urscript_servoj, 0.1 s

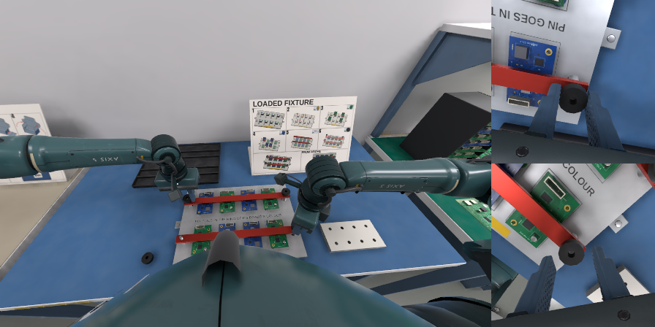R joints 71 55 -91 136 -109 87 -156, 297 -179 87, 0 0 -100, 84 -54 0, 40. L joints 91 39 -111 106 -95 70 66, 427 156 66, -1 0 -100, 3 100 0, 28. Torso joints 458. Base. Camera 110 -8 537, 70 -7 -72, -10 -99 0
servoj([1.2376, 0.9634, -1.5806, 2.3715, -1.9106, 1.5103, -2.7184]) # right
rq_move(161) # right
servoj([1.5816, 0.6774, -1.9359, 1.8442, -1.6574, 1.2258, 1.1506]) # left
rq_move(191) # left
set_torso([0.458])
set_base([0.000, 0.000, 0.0000])

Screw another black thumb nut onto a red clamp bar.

servoj([1.2377, 0.9625, -1.5805, 2.3707, -1.9102, 1.5106, -2.7184]) # right
servoj([1.5803, 0.6780, -1.9380, 1.8423, -1.6594, 1.2248, 0.8570]) # left
rq_move(254) # left
set_base([0.000, 0.000, -0.0001])
